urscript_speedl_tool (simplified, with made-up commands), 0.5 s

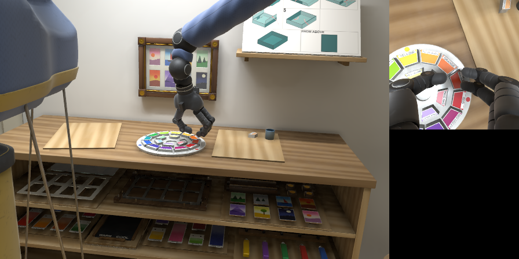R 16 414 1341, 23 94 24, 86 -8 -51, 27, tips 0 -26 158, 15 24 160, -15 24 160. Base. Camera 1263, 1 29 96, 100 -3 0

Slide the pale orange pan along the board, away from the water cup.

speedl(in_tool([0.246, 0.146, 0.100, 0.16, 0.26, -0.11]), a=5)
rq_move(208)
set_thumb([0.000, 0.000, 0.000])
set_index([0.000, 0.000, 0.000])
set_middle([0.000, 0.000, 0.000])
set_base([0.000, 0.000, 0.000])
